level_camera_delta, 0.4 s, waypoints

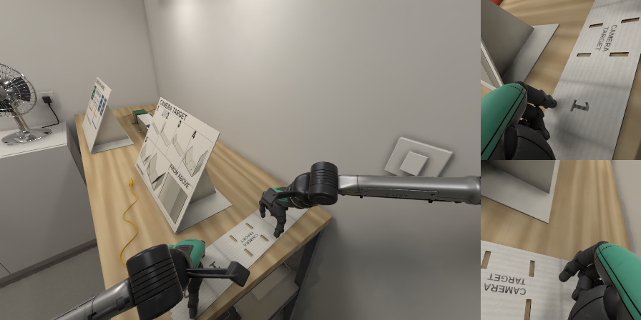R 93 416 374, -7 100 -6, -39 3 92, 37, tips 15 11 125, 15 83 125, 6 44 75, -10 40 66, -21 39 59. L -78 444 238, 3 100 0, 3 0 -100, 73, tips 14 14 122, 15 -106 124, 6 -44 75, -10 -40 66, -22 -39 59. Base. Camera 456, 2 51 86, 100 -3 0

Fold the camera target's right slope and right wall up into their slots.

R500501501500500500501t500500500i500500500m500500500r500500500l500500500 L493505508499508500498t501498501i501500501m500500500r500499500l500500500 B500500500
